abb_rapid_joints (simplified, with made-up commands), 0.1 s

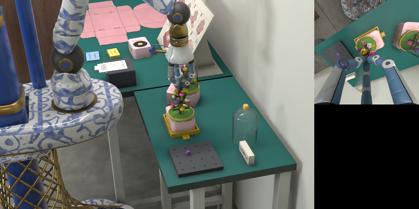R joints 10 11 -7 118 2 52 -51, 417 -101 183, -1 1 -100, 84 54 0, 4, tips 0 -11 147, 9 5 147, -9 4 147. Torso joints 524. Base. Camera 89 -1597 1053, 14 84 -53, 98 -19 -5
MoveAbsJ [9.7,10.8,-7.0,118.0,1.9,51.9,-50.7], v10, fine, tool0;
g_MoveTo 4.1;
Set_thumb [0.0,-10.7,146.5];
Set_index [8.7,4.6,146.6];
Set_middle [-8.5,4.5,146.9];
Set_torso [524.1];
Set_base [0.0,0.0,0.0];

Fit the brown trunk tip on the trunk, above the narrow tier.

MoveAbsJ [9.7,11.1,-6.9,118.2,1.9,51.3,-50.7], v20, fine, tool0;
g_MoveTo 0.0;
Set_thumb [0.0,-7.7,145.1];
Set_index [4.2,2.3,144.7];
Set_middle [-4.0,2.1,144.7];
